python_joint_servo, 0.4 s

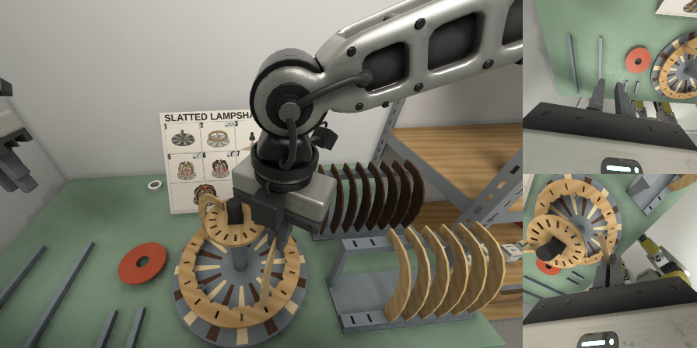R joints 128 15 -111 116 -59 68 116, 313 -13 238, 0 0 -100, -47 -88 1, 4. L joints 133 78 -119 102 -79 102 22, 379 420 271, 0 0 -100, -2 -100 0, 18. Torso joints 421. Base. Head 2 38. Camera 126 4 506, 78 3 -62, 4 -100 0
right.servo_j([2.232, 0.260, -1.943, 2.022, -1.028, 1.180, 2.018])
right.gripper.move(0.004)
left.servo_j([2.325, 1.369, -2.079, 1.783, -1.384, 1.772, 0.377])
left.gripper.move(0.018)
torso.move(0.421)
base.move(0.000, 0.000, 0.000)
head.move(0.042, 0.669)

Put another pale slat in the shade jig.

right.servo_j([2.235, -0.087, -1.961, 1.652, -0.884, 1.158, 2.485])
right.gripper.move(0.000)
left.servo_j([2.326, 1.369, -2.078, 1.782, -1.382, 1.774, 0.376])
